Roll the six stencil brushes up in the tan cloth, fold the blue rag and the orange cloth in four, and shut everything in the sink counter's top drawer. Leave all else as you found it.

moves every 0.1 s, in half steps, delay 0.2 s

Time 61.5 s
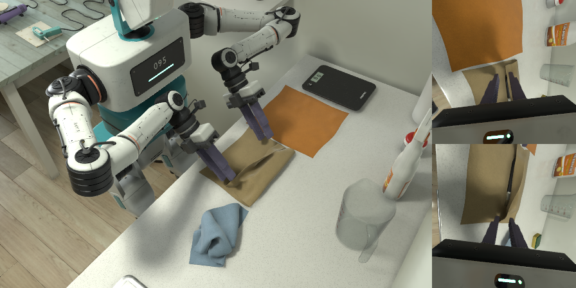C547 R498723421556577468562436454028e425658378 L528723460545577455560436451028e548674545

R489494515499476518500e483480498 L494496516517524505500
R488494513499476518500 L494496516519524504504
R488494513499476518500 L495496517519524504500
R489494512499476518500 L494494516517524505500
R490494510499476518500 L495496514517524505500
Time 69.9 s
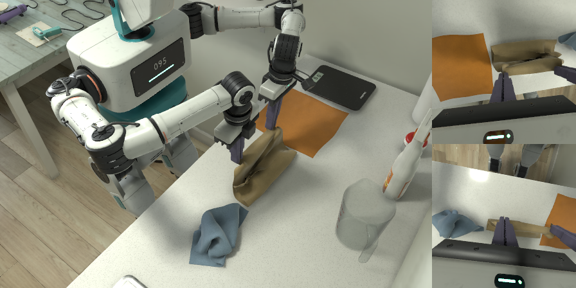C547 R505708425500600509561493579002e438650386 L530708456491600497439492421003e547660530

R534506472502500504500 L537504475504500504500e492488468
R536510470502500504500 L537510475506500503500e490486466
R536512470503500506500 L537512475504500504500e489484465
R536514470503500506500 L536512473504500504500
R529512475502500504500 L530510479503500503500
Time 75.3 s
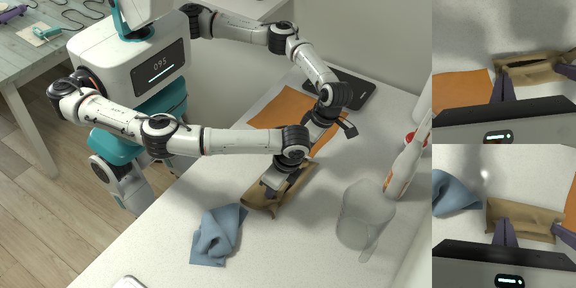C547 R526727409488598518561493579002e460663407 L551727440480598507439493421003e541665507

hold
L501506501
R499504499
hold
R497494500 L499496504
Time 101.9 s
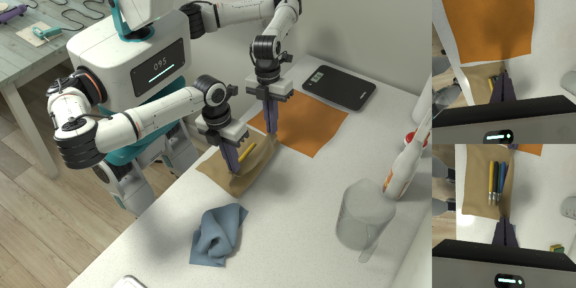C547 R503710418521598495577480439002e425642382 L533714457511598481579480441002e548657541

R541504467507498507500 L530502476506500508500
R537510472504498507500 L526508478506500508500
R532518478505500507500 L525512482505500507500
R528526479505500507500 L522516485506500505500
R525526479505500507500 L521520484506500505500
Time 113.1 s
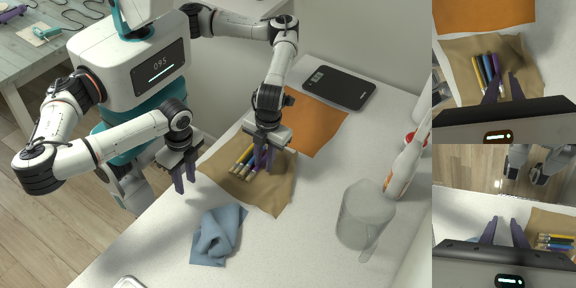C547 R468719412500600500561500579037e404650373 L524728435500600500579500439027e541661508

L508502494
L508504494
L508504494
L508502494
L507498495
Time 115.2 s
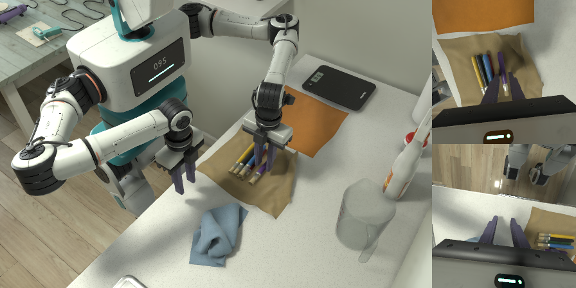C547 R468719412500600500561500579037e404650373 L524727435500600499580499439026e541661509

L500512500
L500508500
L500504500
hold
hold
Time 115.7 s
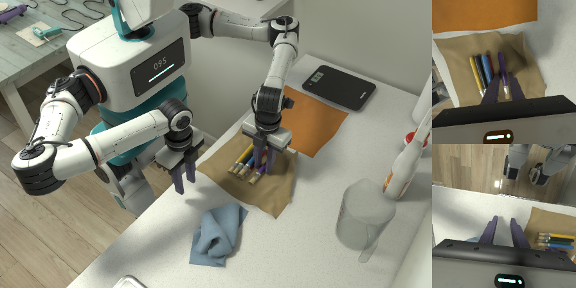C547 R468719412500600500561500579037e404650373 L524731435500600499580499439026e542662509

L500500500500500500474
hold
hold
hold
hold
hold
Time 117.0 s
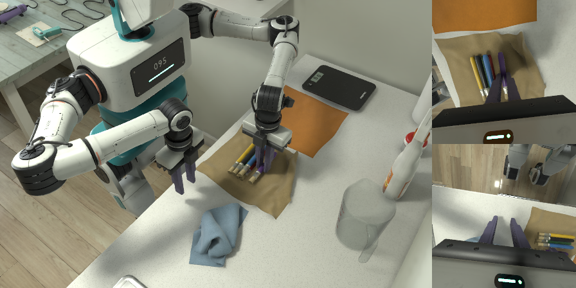C547 R468719412500600500561500579037e404650373 L524729435500600499580499439014e542662509

L485474510
L475484518501498501500
L467494527501496501500
L461498530500496500500
L461500530500496500500
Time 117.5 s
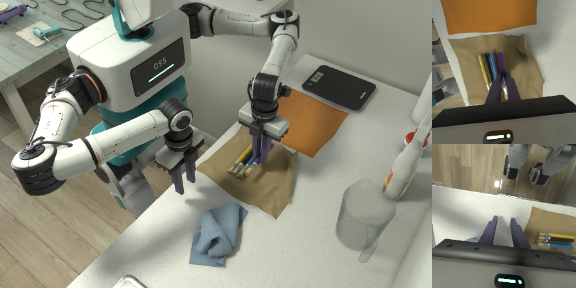C547 R468719412500600500561500579037e404650373 L520722438500600499580500440014e542658510

L468502525
L475506518501498501500
L486512509
L494516503
L499518501
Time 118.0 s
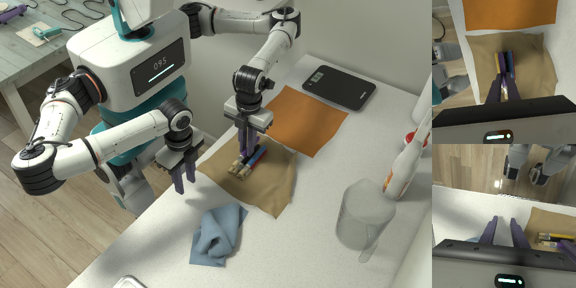C547 R468719412500600500561500579037e404650373 L511722445500600499582499443014e543658514

L499518501
L500514500
L500510500
hold
hold
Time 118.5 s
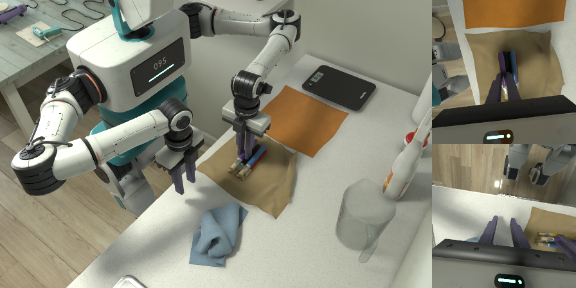C547 R468719412500600500561500579037e404650373 L510727445500600500582500443014e543660513

L500500500
hold
hold
hold
L500500500500500500510
L500500500500500500506
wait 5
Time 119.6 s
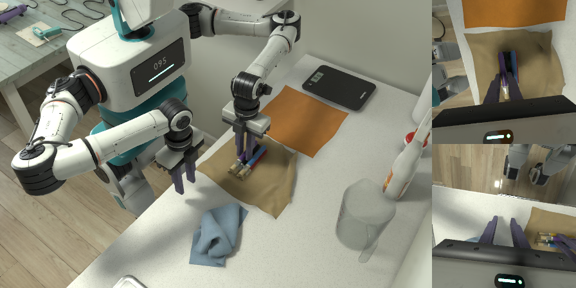C547 R468719412500600500561500579037e404650373 L510727445500600499582500443020e543660514

hold
R499500501 L500490500
R500500503 L500478500
R500500506 L502472504500504500500
R499502507 L503472508500508500503
R499502507 L503478517500516500500
R499502507 L505486524500524500505
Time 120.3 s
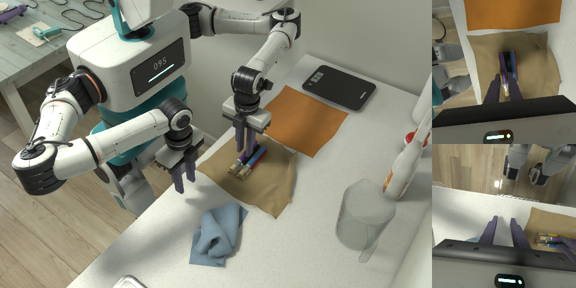C547 R468719413500600500561500579037e404650373 L511722446500600499581500441020e543658514

R500502508 L505494530500528500500
R500500508 L507496531501530499500
R499500507 L507498531501530499500
R499502507 L507498531500530500504e507496531
R499502507 L507498534501530501500
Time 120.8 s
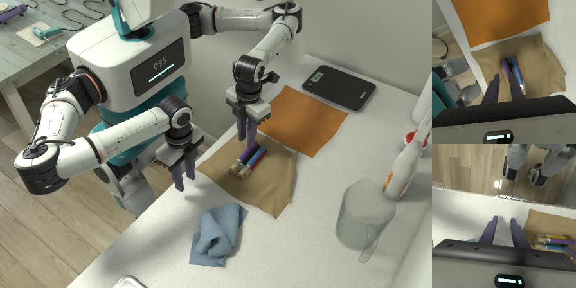C547 R468720415500600500561500579037e405650373 L512719453500600499564499423025e545658520

R499502507 L507496534501530501500
R499502507 L505496532500530500500
R499502507 L507498531500530500505
R499500507 L505498530501530499500
R500500508 L504500528501530499500
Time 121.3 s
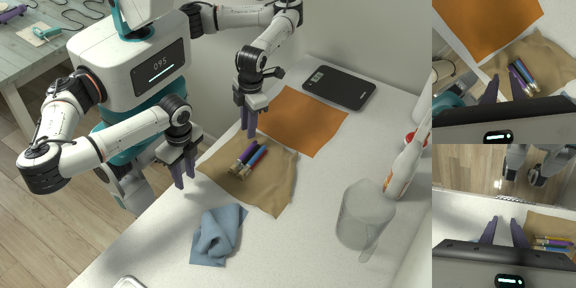C547 R467720417500600500561500579037e406650373 L514719462500600499539499408034e547658529

R500502508 L499502524501530501500
R502504513 L496506519501530501500
R505504518 L495508514501530501500
R508506524501500501500 L491510513500530503500
R511508529 L489512512500530503500
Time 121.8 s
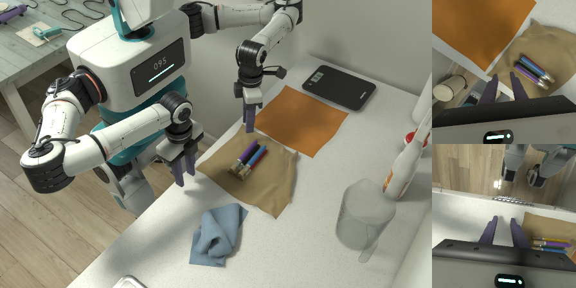C547 R468721420500600500561500579037e408650374 L514719469500600500510500401034e548659536

R514508532501500501500 L492512512501530501500
R514508532501500501500 L492510512501530501500
R514508532501500501500 L491510513501530501500
R515508533501500501500 L489510512500530503500
R514510535501500501497e535494516 L489510512500530503500e503502508
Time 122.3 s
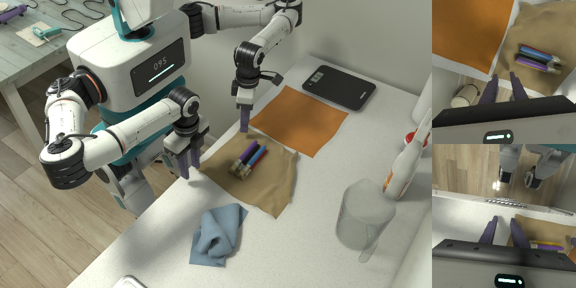C547 R471723429498600501561500579037e417650376 L512722472498600501481500402034e548662538

R513510534501500501500 L491510513501530501500
R514508532501500501500 L491510513501530501500
R515508533 L492512512500528503500
R514508532501500501500 L492510512499528501500
R511506526 L492508509500524500500
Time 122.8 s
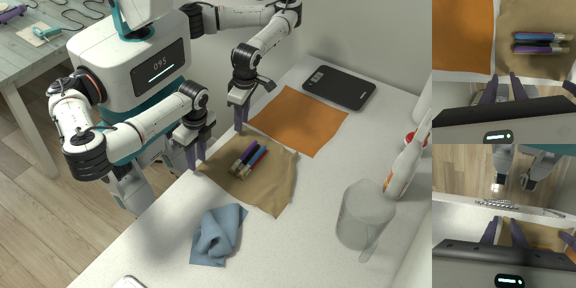C547 R475725438497600502561500579034e427649380 L509725476496600502453500412034e548664539

R508504518503500500500 L495506506501516501500
R503502508 L497504503501508501500
hold
R500500500500500500500
hold
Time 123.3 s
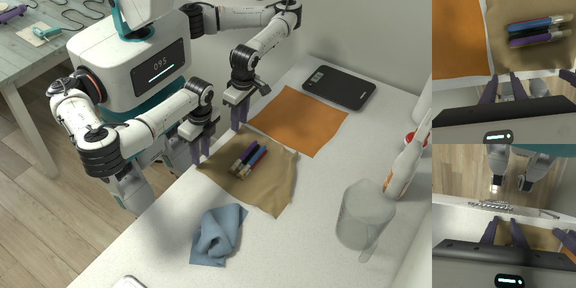C547 R477727443496600503561500579034e433650383 L507727478496600503439500420034e549665540

R500502500
R501506499 L500504500
R504510498 L501508499
R506514497 L501512499
R507516495 L503514500500502500500
R507514495 L503514500
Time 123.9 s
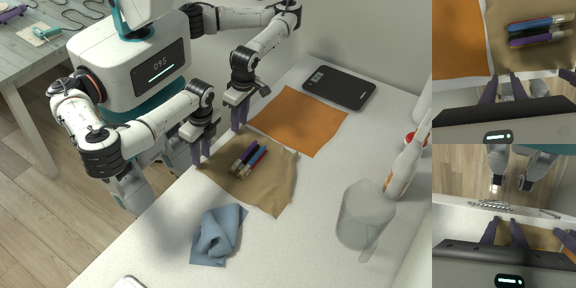C547 R478728443496600503561500579034e433650383 L508728477496600503440500420034e549666540

R503510497499500501500 L501510499
R501506499
hold
hold
hold
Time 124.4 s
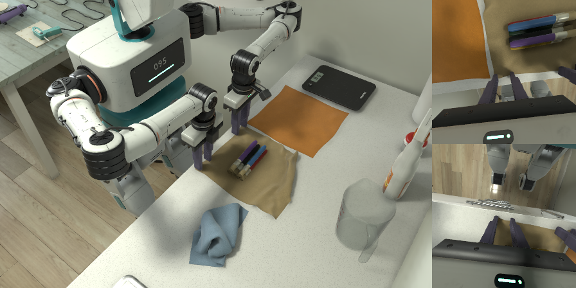C547 R479731442495600503561501579034e434652383 L508731477496600503439500421034e549667540

R500502500 L500502500
R500504500 L500504500
R499506501
R500508500
L500502500
R500506500500500500495 L500504500500500500494
hold
R500506503501500501490 L499504499
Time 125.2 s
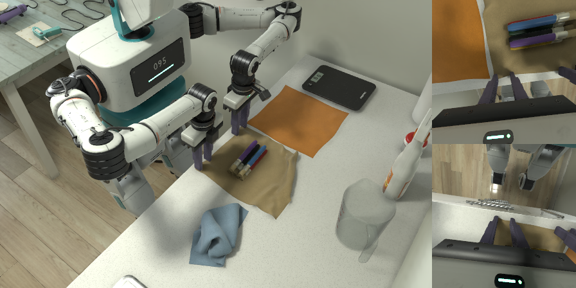C547 R479731442496600503561500579033e434652383 L508731477496600503439500421034e549668540

L499504499500500500490
L499504499500500500492
R500506500500500500497 L499504499
R501506501499500501493 L499504499501500501497
R500506503
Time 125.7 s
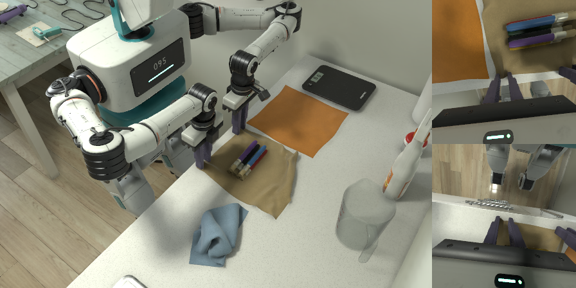C547 R479731442496600503561500579021e434653383 L507731477496600502439500421021e549668540

R500506503501500501497 L500504500500500500497
hold
R500506500500500500497 L499506499501500501495
hold
R500506500500500503494 L500504500501500499494
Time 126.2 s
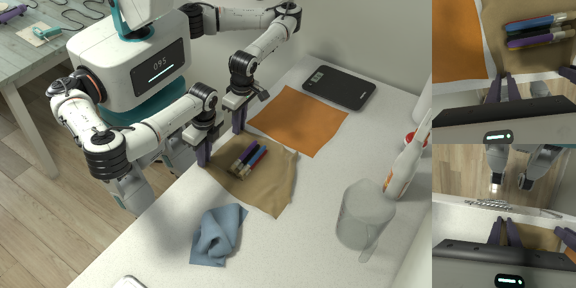C547 R480731443496600503561500579013e435653384 L507731476496600502439499421012e549668539

R501508501500500503494 L499504499501500499494
R500508500 L500506500
hold
hold
hold
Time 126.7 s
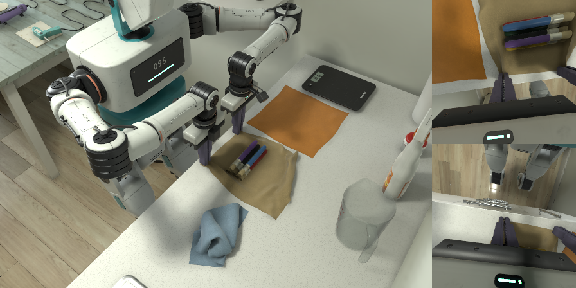C547 R480731444496600503561500579004e436653384 L506731475496600502439500421003e549668537

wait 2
R500500497503500503500 L503500500503500503500
R501494496504500504500 L506492500503500506500
R504484493506500505495 L508484497503498508500
R508476491507500507500 L513478495505498510500
R511478488510500510500 L514478494505500510500
R512482487510500510500 L515480492506500511500
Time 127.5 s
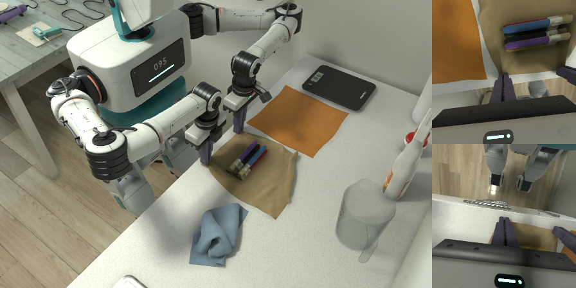C547 R481730443494600506561498580004e435653384 L507730475492600504439498421003e549667538

R514482485510500510500 L517482491509500511500
R515482484510500512500 L517484491509500511500
R516484482509500514500 L518484489509500511500
R515486484509500514500 L518486489510502512500
R515488484510500512500 L519486491510502512500
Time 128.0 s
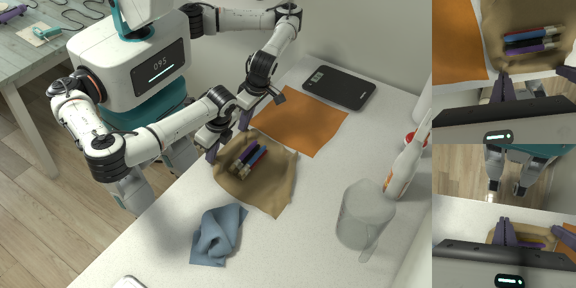C547 R485724440486597517561495579002e435655384 L511724472481598509440496420003e548667536

R518490484510498512500 L519488491510500512500
R519490482509498514500 L518490489510500512500
R519492482509500514500 L521492489510502512500
R518494481509500514500 L521492489512502514500
R518494481509498514500 L519492488512500514500
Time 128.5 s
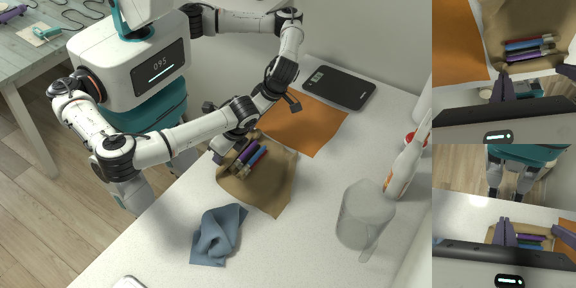C547 R490720437474593527561494579002e440658386 L515721468469593517440495420003e548667530

R518496481509498514500 L519496488513500512500
R518498484508500515500 L521498489513502512500
R519504482508500515500 L521502489510502512500
R519508482508498512500 L518506489510502512500
R518510481508498512500 L518508489510502512500
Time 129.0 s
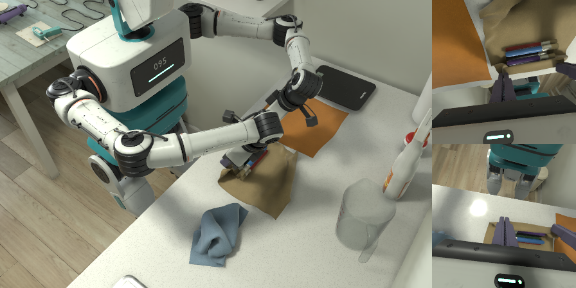C547 R496719432462585535561495579002e448661393 L520719464456586527440495420003e546669521

R516510482508498512500e522510523 L518510489512502511500e484460461
R511510488508498512500e537496551 L515508492509500508500e486456462
R511504488503498508500e534488551 L514502494506500505500e488482475
Re517488526 L510504501
R503500494
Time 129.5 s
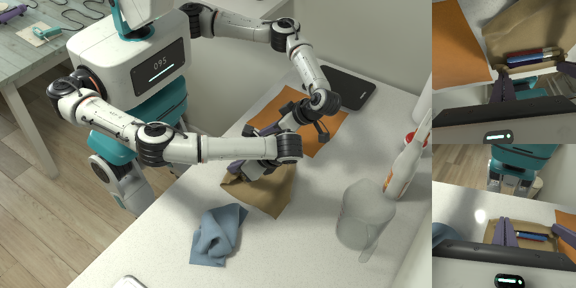C547 R500721429452577543561494579002e458665404 L524721461447577535440495420003e542665510

hold
hold
hold
R497500497500500500516 L501500501501500499515
hold
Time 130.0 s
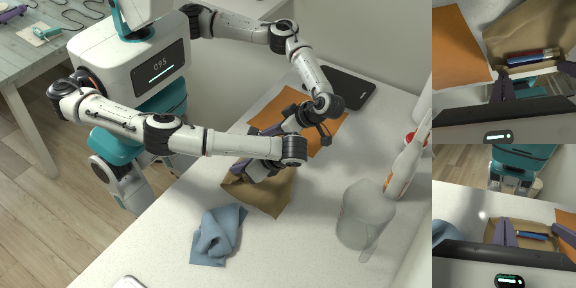C547 R502721428452576542561495579002e460663408 L525721461446576536440494420003e542665509

hold
L503500503
hold
hold
hold
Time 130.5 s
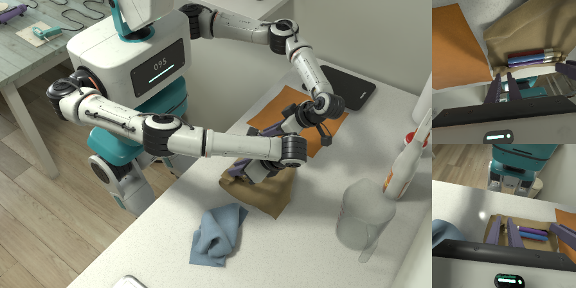C547 R502721427452576543561495579018e460663407 L526721461446576536440495420018e542665509

hold
hold
R507498495499500499500 L504498496497500497500
R512496490496500496500 L511494491494500495500e500482497
R516492485494500492500 L518490487493500490500e497468497
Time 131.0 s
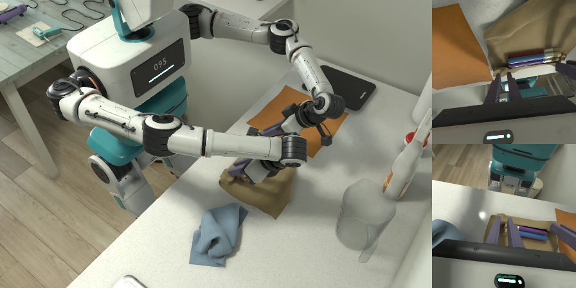C547 R502721427452577542561495579018e460663407 L526721461446576536440495420018e542665509

R521490484491502489500 L522490485492498488500e497470500
R519490482490508490500 L522492485494492486500
R518492481487516493503 L521492486497484486504
R513492480488522495500 L518494489498478487500
R512492481488526495506 L517494491499474486506
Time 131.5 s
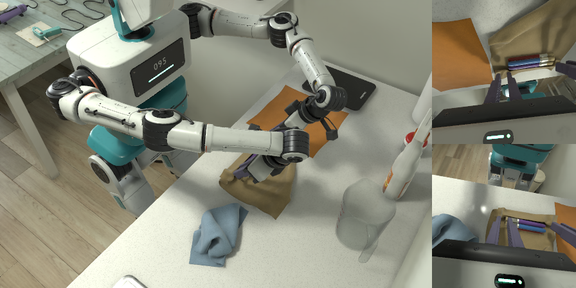C547 R506719424458582538563496578018e460660408 L530719457453583530441496419018e541659509

R511494483487526496500 L515494492499474486500
R511494483487526496500 L515494492499474486500
R511494480487528496500 L515494492499472486500
R512492478487528496504 L515494492500472489504
R511492480487526496500 L515494492500474489500
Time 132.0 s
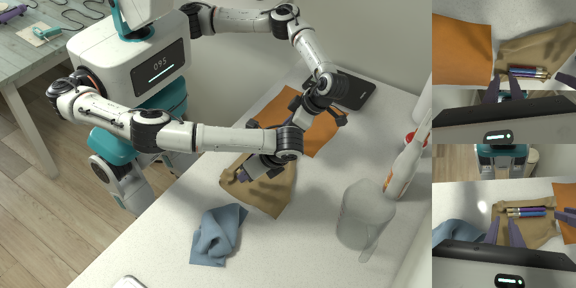C547 R509717418470588536579502561024e455654401 L535717455459589519462502408024e543655514

R511492480487526496500 L518496492499474486503
R511492480487528496500 L518494492499472486500
R511494480487528496504 L517494494499472486500
R511494480487526496500 L517494494499474486500
R511494480489526498500 L515494492500474489503
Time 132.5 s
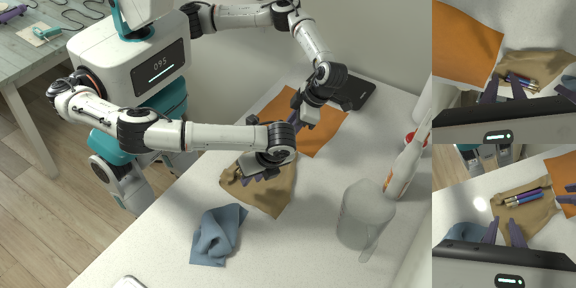C547 R512715413483594531593505537028e449649397 L540716453467594509488505401031e544652519

R511496480489528498500 L515498492500472489500
R511502483490528499500 L512502492501472490500e497484509
R514506485490528499500 L510504490503472491500
R514508485493528499500 L507508490503472491500
R514510485493528499500 L507510490501472493500
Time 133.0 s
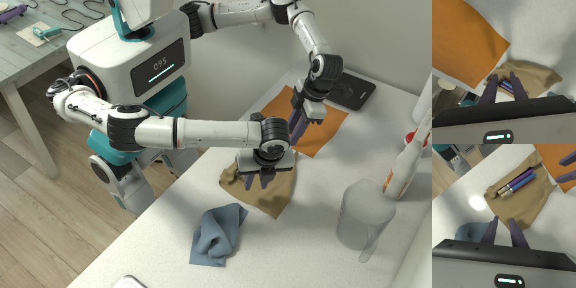C547 R515714407492597523599506511032e446645395 L544715451476597502515505401034e544648523

R514512485493530499500e500490503 L508510491501470493500
R515512487493530499500 L508510491501470493500
R515510487493528499500 L507508490501472493500
R514510485492528500500 L507510490501472493500
R515510484492530500500 L505510491503472491500
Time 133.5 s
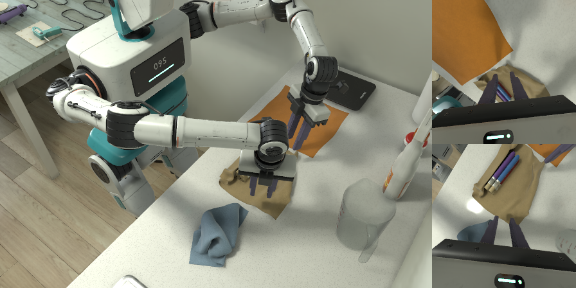C547 R519717403498598518598505482032e446644396 L546717448484599498543505410034e543646523

R514512485493530499500 L507510493501472493500
R514512485493528499500 L508508491501470493500
R514510485494528500500 L508508491501470493500
R514510485494528500500 L505508491501472493500
R509510487494522500500 L505508491501478493500
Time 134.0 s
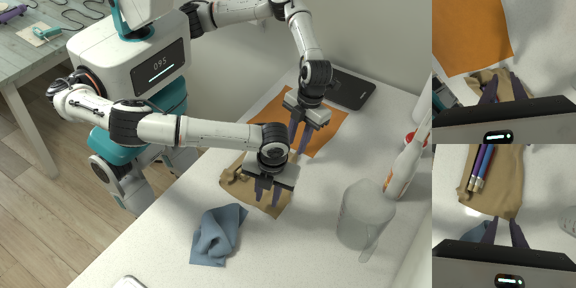C547 R523720399502599510589503455032e447644397 L548720445492600496567503425034e542645522

R507506493496516499500 L504506496501484496500
R503504497 L501502499500492497500
R501500499499502499500
hold
hold
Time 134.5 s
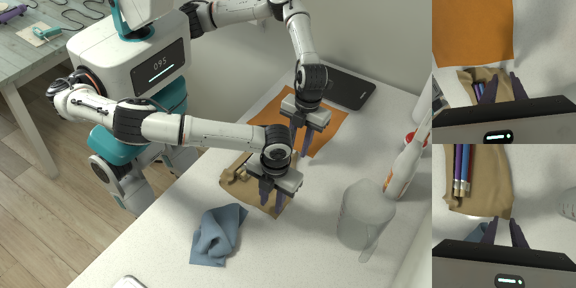C547 R526722396504600506580501440032e449644398 L549722444497600496579500439034e542644520

R493498507499494501504 L507498510
R486494517499486501508 L515496519503500500500
R481490526499478501500 L524492530e502492521
R476488529499472501511 L528490537e504490528
R473488532497470500500 L531490540501500499500
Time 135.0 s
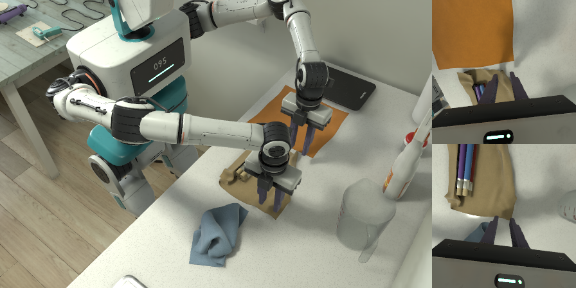C547 R524722398503600505583500443032e448643398 L551721446498600497579500439034e542644522

R474488533497470500504 L531490540504500498500
R476488532499470501500 L530490539504500498500
R476488532499470501504 L528490537
R474488533497472503500e489478503 L525492534501500499500
R474488533497472503504e487478505 L522494529
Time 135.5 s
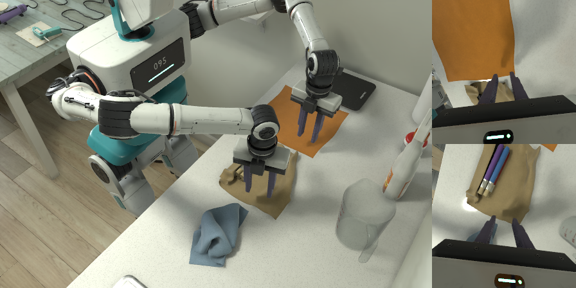C547 R517718407502600503595499469047e443637396 L559718456499600499579500439034e543642530

R474490533499470501500e487482502 L518496522503500500500
R474488531499470501504 L513498518
R476488532499470501500 L509500514501500499500
R477492533499470501506 L510500512
R482496537499472501500 L510500512
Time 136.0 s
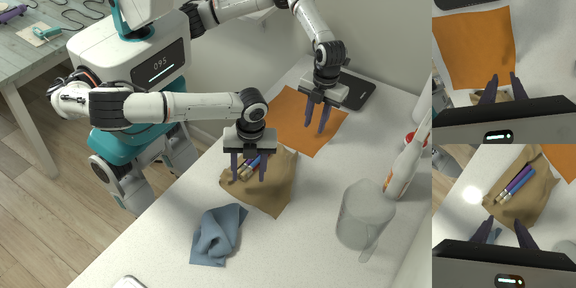C547 R510715416500600501600500497059e439631397 L564717464499600500579501439034e544642536

R486500539499472501507 L509500511
R490504540500470500500 L509500511
R493508540501470501508 L509500511
R494510541501470501500 L509500511
R496508543500470500507 L509500511
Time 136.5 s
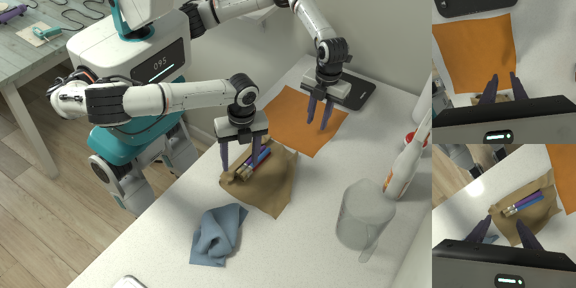C547 R506714426500600499597500526072e438630397 L567717467500600500579500439034e544643538

R494508541500472500500 L509500511
R496510543500472500507 L509500511
R496510543501470501500e516500515 L509500511
R494508541501470501507 L509500511
R496508540500470500500 L508500512
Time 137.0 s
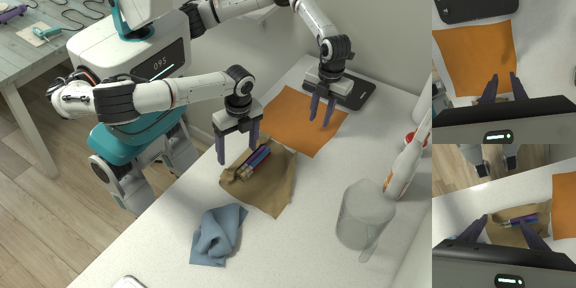C547 R504717438500600499586501552094e442631400 L569717470500600500579500439034e544643541

R496512540500472500505 L508500512
R496518534500476500500 L509500511
R498522526500480500500 L509500511
R499530518501486499500 L509500511
R500536511501490499500 L509500511
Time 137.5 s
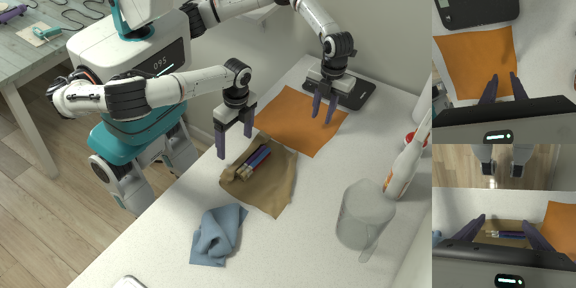C547 R503720449499600499568501573106e447632404 L572717473500600500579500439034e545644543

R500532506500494500500 L507500510
R502524504500496500500 L505500507
R501512501 L503500503
hold
hold
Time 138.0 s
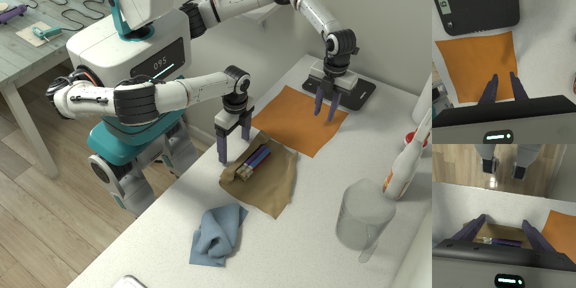C547 R503728452500600500561501579106e450636405 L574717476500600500579500439034e545644545

hold
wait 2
R503500497
R507502495
R510504493
R511502491
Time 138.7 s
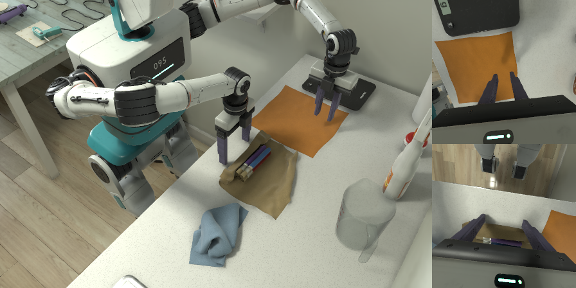C547 R504728451500600500561500579106e450637405 L574717476500600500579500439034e545644545

R512500490
R512498490
R514494491
R512492492
R511492491
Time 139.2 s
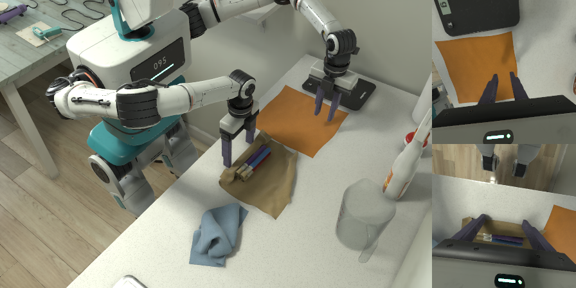C547 R507729449500600500561500579106e451638404 L574717476500600500579500439034e545644545

R511490491
R511490491
R511490491
R511492491
R511492491e502496507
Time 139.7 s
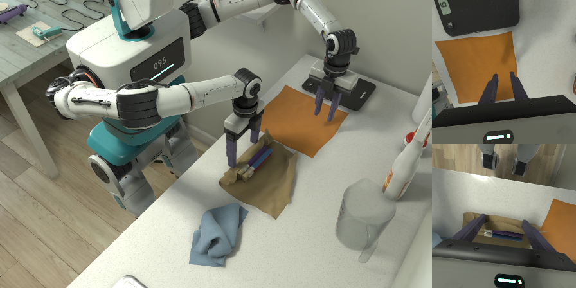C547 R510726446500600500561500579106e451639404 L574717476500600500579500439034e545644545

R512492492e502496507
R514494491500500500500e504502504
R512496490e504504501
R512498490e503502503
R514498491
